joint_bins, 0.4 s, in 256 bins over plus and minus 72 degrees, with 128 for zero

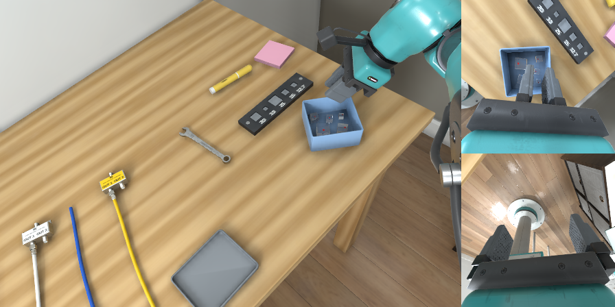R joints -6 25 113 -27 48 25, 561 -282 229, 0 0 -100, 0 -100 0, 94. L joints -28 74 63 -57 69 -59, 784 -46 105, 26 49 -83, 89 -46 0, 17. Camera 386 229 596, 57 -7 -82, -32 -94 -15

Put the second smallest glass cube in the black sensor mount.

128 128 128 128 128 128 255 130 132 127 120 129 132 46
